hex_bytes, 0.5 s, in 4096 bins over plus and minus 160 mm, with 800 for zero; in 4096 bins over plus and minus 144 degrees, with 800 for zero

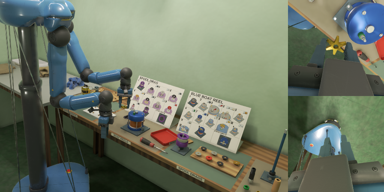R -157 733 1235, 0 100 0, -15 0 -99, 24. L -73 680 1531, 0 100 0, 100 0 -9, 43. Base. Camera 862, 3 36 93, 100 -8 0

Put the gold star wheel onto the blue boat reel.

800800800800800800BEF81B87280480080179397C7FD803800
